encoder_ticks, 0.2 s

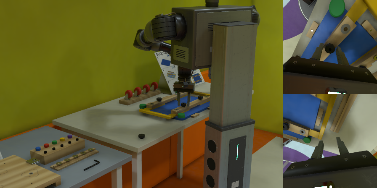R joints 94 51 -117 112 -67 -6 94, 452 -359 142, 0 0 -100, 82 -57 0, 43. L joints 75 -12 -116 110 -74 -21 166, 281 -25 59, 0 0 -100, 72 69 0, 42. Torso joints 852. Base. Camera -1431 1272 727, 83 -49 -28, -51 -86 0
3116,2626,722,3319,1285,1975,3112,43,2905,1907,732,3296,1211,1809,3937,42,852,0,0,2048

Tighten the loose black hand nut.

3116,2626,722,3319,1284,1976,3112,43,2925,1897,710,3298,1242,1819,3728,22,852,0,0,2048
